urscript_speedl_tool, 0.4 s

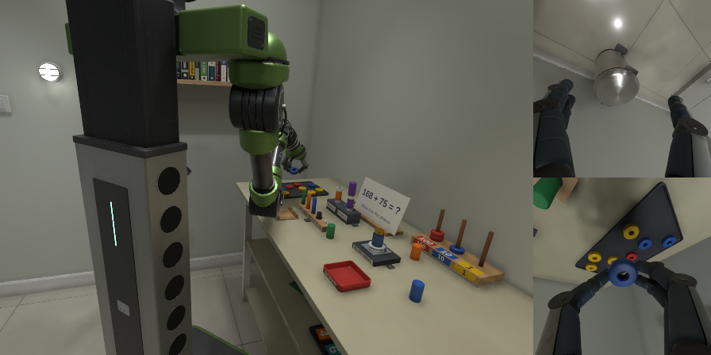R 147 354 1279, 7 83 56, -95 -12 30, 33, tips 0 -25 145, 12 26 147, -12 24 146. L -544 649 1430, -30 96 -1, -67 -21 -71, 126, tips 0 75 145, 12 -74 147, -12 -74 147. Base. Camera 1292, 2 30 95, 100 -5 0

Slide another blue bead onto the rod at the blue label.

speedl(in_tool([-0.006, -0.174, -0.160, 0.14, -0.23, 0.06]), a=5) # right
rq_move(218) # right
set_thumb([0.000, 0.000, 0.000]) # right
set_index([0.000, 0.000, 0.000]) # right
set_middle([0.000, 0.000, 0.000]) # right
speedl(in_tool([0.000, 0.000, 0.000, 0.00, 0.00, 0.00]), a=5) # left
rq_move(0) # left
set_thumb([0.000, 0.000, 0.000]) # left
set_index([0.000, 0.000, 0.000]) # left
set_middle([0.000, 0.000, 0.000]) # left
set_base([0.000, 0.000, 0.000])
